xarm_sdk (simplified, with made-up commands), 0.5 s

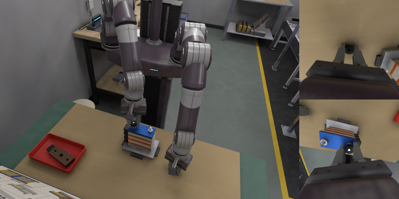R 425 78 166, 0 0 -100, 40 -92 0, 27. L 487 293 25, 0 0 -100, -28 -96 0, 26. Base. Camera 926 283 784, -72 -21 -66, -32 94 6
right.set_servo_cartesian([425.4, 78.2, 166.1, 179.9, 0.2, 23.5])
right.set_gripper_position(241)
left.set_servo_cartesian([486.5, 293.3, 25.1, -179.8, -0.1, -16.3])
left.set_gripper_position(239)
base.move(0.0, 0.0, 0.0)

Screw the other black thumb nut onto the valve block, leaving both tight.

right.set_servo_cartesian([424.9, 77.7, 166.1, 179.9, 0.3, -7.8])
right.set_gripper_position(0)
left.set_servo_cartesian([486.3, 293.4, 25.3, -179.8, -0.2, -16.3])
left.set_gripper_position(152)
